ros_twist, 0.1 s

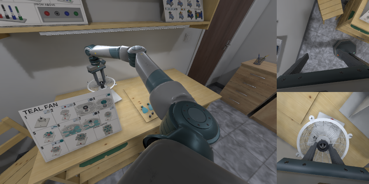R 738 -437 156, -1 0 -100, -1 100 0, 51. L 378 533 386, 0 0 -100, 0 -100 0, 128. Base. Head -56 40. Camera 103 -69 607, 43 -63 -64, -83 -56 0

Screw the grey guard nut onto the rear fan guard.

right_twist: {linear: {x: -0.003, y: 0.003, z: -0.059}, angular: {x: 0.00, y: 0.00, z: 0.00}}
right_gripper: {position: 0.041}
left_twist: {linear: {x: 0.000, y: 0.000, z: 0.000}, angular: {x: 0.00, y: 0.00, z: 0.00}}
left_gripper: {position: 0.128}
cmd_vel: {linear: {x: 0.000, y: 0.000}, angular: {z: 0.00}}
head: {pan: 0.00, tilt: 0.00}
